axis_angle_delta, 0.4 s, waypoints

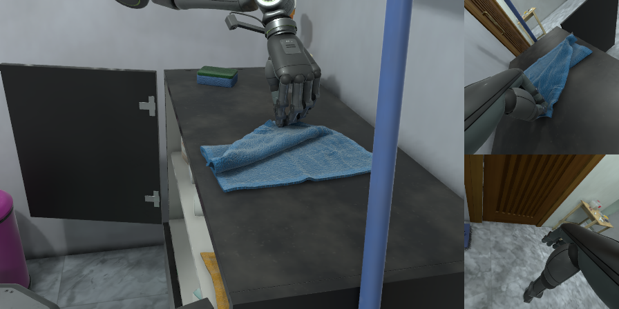R 688 -495 870, 0 0 -100, 100 0 0, 114, tips 18 -13 147, 25 124 148, 5 125 149, -15 125 145, -33 123 122. L 566 514 822, 2 -2 -100, -72 69 -3, 0, tips 15 -51 148, 22 -60 149, 5 -58 149, -15 -57 145, -33 -60 130. Camera 856 -268 1162, -40 79 -46, 88 47 4

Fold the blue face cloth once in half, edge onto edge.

right position: 0.0 0.0 0.0; rotation: -0.04 -1.00 0.05 0.1
left position: 0.3 -0.1 1.9; rotation: -0.84 0.17 0.51 0.1; gripper: 0.0; thumb: 0.6 -3.0 -1.4; index: 0.1 1.9 -0.9; middle: 0.1 0.9 -0.5; ring: 0.0 0.0 0.0; little: 0.0 0.0 0.0
